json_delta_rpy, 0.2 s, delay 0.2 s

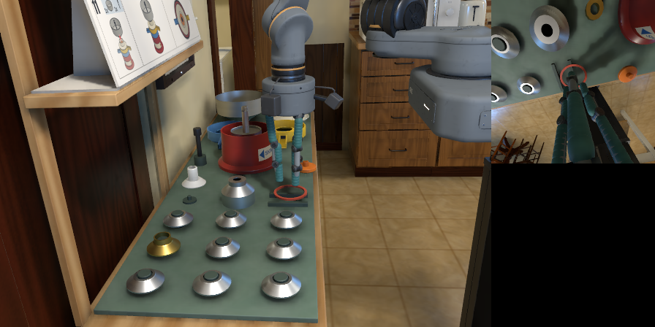R 410 88 60, 0 0 -100, 50 -87 0, 29. Camera 374 932 434, 14 -92 -38, -99 -12 -6

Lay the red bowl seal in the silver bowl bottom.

{"arm": {"position": {"x": 0.0, "y": -0.9, "z": -6.5}, "grip": 0.17}}
